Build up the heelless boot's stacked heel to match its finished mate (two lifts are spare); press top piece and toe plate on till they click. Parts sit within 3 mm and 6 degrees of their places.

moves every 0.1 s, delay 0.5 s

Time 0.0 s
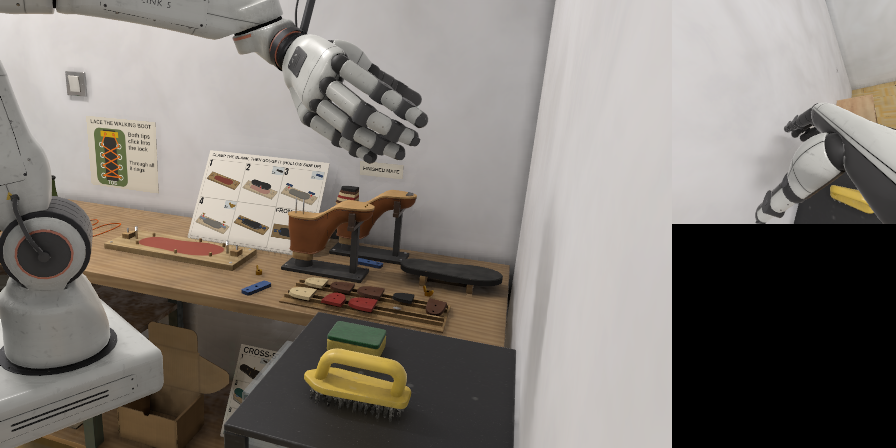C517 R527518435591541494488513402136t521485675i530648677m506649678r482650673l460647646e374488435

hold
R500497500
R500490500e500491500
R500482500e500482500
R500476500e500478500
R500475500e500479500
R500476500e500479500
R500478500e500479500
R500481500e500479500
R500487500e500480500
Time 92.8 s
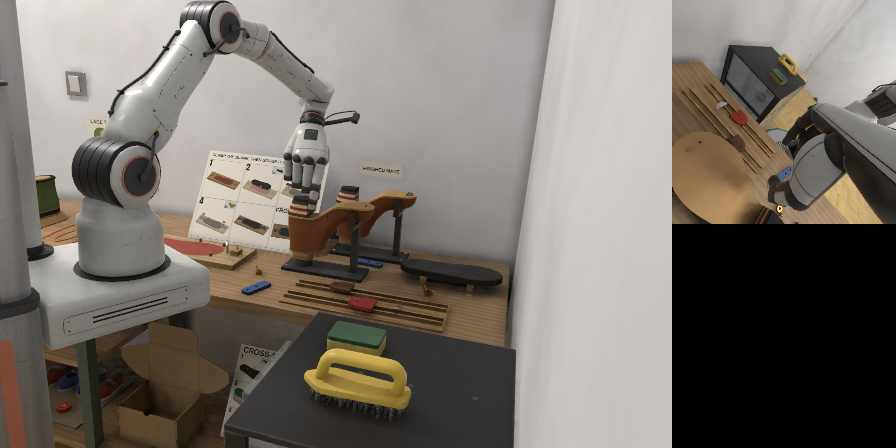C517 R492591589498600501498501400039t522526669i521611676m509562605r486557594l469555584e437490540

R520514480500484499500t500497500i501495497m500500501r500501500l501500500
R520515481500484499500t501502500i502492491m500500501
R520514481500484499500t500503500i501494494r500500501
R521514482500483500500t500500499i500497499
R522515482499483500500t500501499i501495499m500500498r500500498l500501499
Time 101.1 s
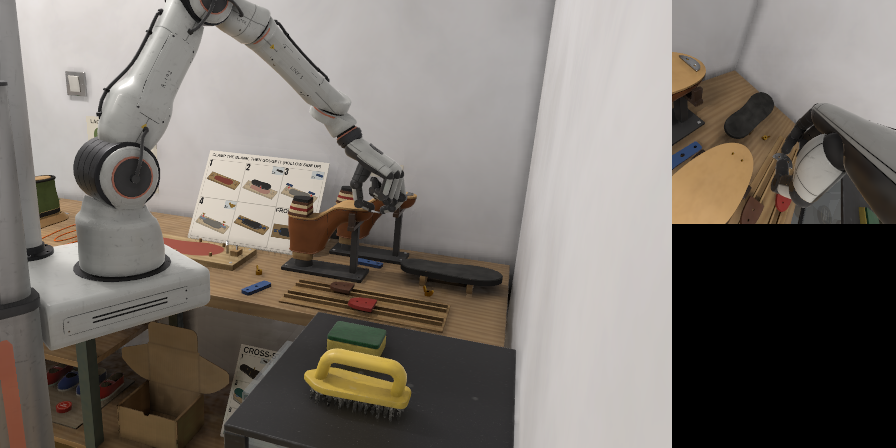C517 R530593585499600500598501480004t524548655i525582658m509564592r486560582l470559575e435479522

hold
Rt500503499i501496498
R500498498501500500500m500499502r500500502l500499501
Rm500499503r500499503l500499502
R499499499i500497498m500499504l500499503
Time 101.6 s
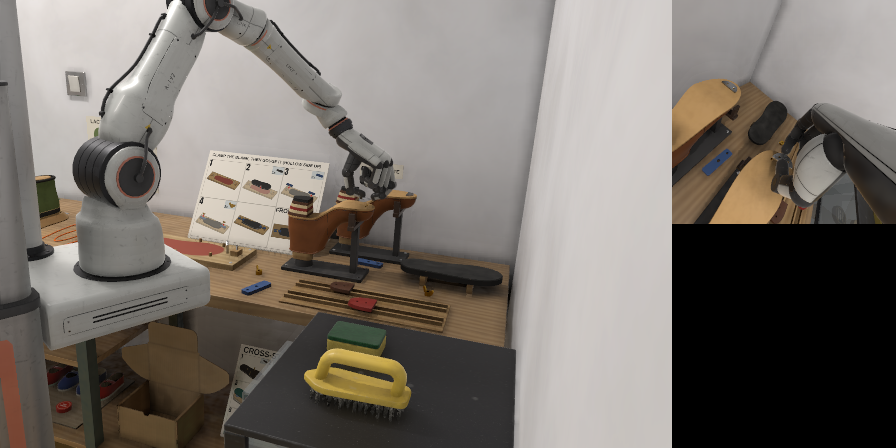C517 R526592600499600504598502480004t524548655i525582658m509564592r486560582l470559574e435482527

R499500500501500498500
R499500500503500497500
R499501499504500496500
R500500498504500495500
R499501498504500495500
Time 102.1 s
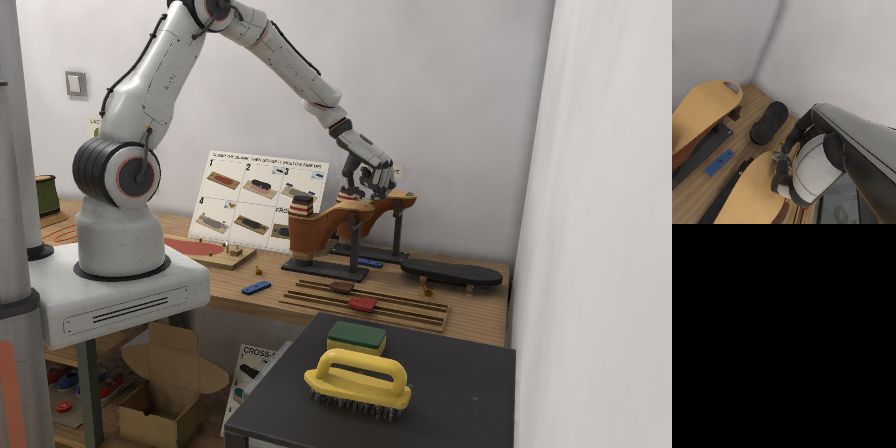C517 R526592600499600505598502480003t524548655i526582658m509563594r486559584l469558576e435481527

R499500499504501495500
R499501499504501495500
R498502499504500496500
R498503498503500497500
R499504499502500498500
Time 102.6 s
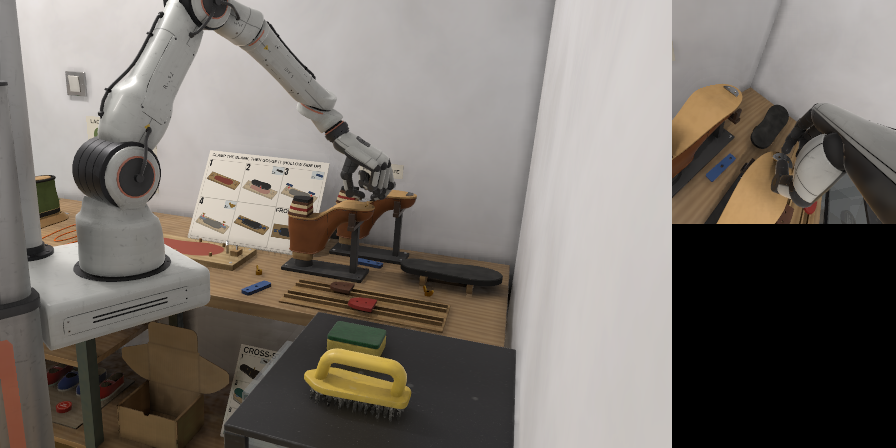C517 R527593600505599509598497480003t524548655i525582657m509562596r486559585l469558577e434480525

R499506499501500499500
R500507499i500498499r500500501
Rt500501500i500499500r500500501
Rt500499500i500501500r500500499
Rt500498500i500501500r500500499
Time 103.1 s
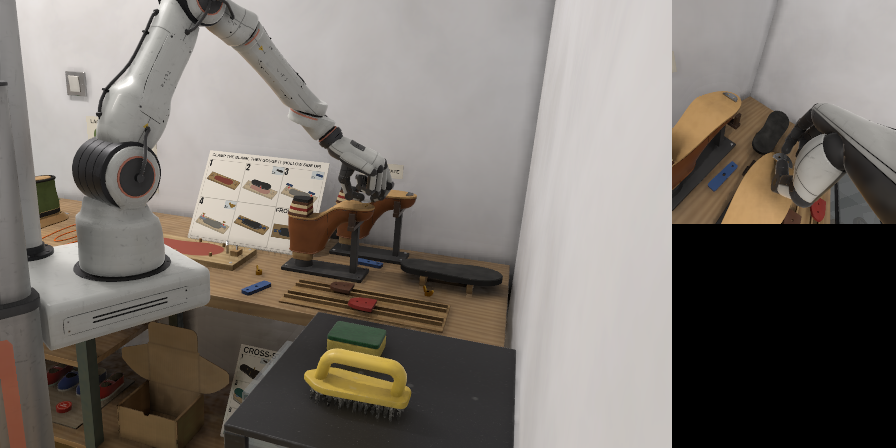C517 R526594600513598516597490479003t524548655i525582657m509562596r486559585l469558577e432479524

Rt500497500i500502499
Rt500496500i500503500
Rt500493501i499507500m500500501r500500501l500500501
Rt500493501i499506500m500499504r500500503l500500502
Rt500494501m500499507
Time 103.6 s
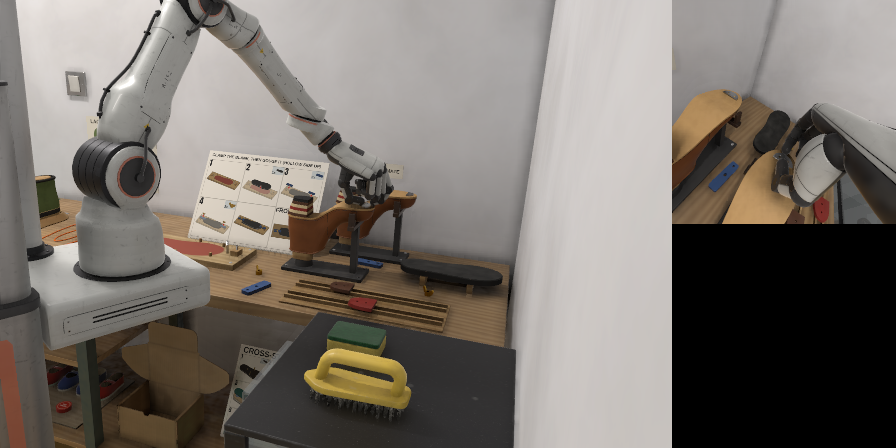C517 R527596601514598517597490479003t524548655i525582658m509562596r486559586l469558578e432479525

Rt500495500m500500507r500500503l500500502
Rm500500503r499500503l500500502
Rm500501503l500500502
Rr500500503l501500502
Rt499499501
